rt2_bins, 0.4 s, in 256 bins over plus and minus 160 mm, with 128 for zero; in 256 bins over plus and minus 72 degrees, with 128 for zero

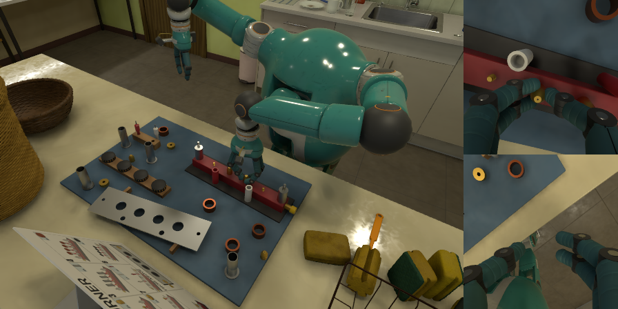R 323 -312 212, 0 0 -100, -32 -95 0, 34, tips 0 -27 146, 12 25 147, -12 25 147. L 405 92 66, 4 6 -100, 46 -89 -4, 5, tips 0 12 144, 12 -9 145, -12 -11 146. Base. Camera 833 493 683, -50 -54 -67, -75 66 2

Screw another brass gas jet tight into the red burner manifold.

0 128 128 128 128 128 128 185 128 128 128 128 128 128 128 128 128 127 128 127 129 134 45 255 128 129 129 128 128 128 128 128 128 128 128 128
